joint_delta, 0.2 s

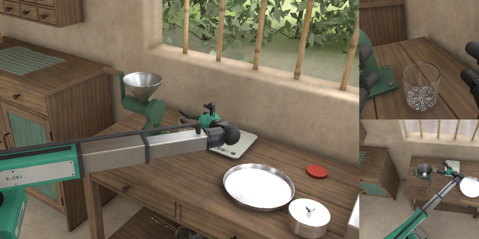R joints 83 197 197 85 -103 -1, 386 -786 916, 94 33 -8, 33 -94 0, 103, tips 18 -60 147, 18 60 146, -18 60 146, -18 -60 147. Torso joints 606. Camera -946 -439 1629, 86 -18 -48, -20 -98 2

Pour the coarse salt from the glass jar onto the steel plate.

R500500500507500501499t500500499i500500500m500500500r500500500 T474
